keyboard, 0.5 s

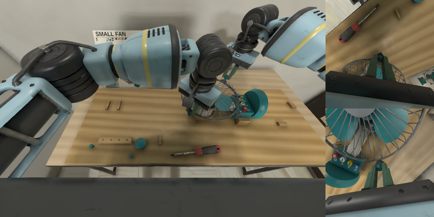R 292 342 425, -1 100 0, -70 -1 71, 13. L 106 352 242, 0 100 -1, -70 1 71, 13. Base. Head 0 55. Camera 514, 0 82 58, 100 0 0

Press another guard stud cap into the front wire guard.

R> f12 x13 L> x13
